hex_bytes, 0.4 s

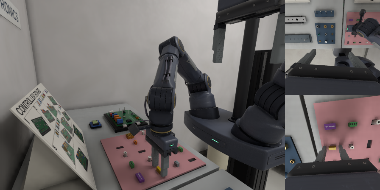R 56 329 424, 0 100 0, -44 0 90, 41. L 198 -11 309, 0 100 0, -35 0 94, 110. Base. Camera 347, 0 21 98, 100 -1 0

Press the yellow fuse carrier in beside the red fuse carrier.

7FB8078207F87FC800FE0800800800800800800000800800800
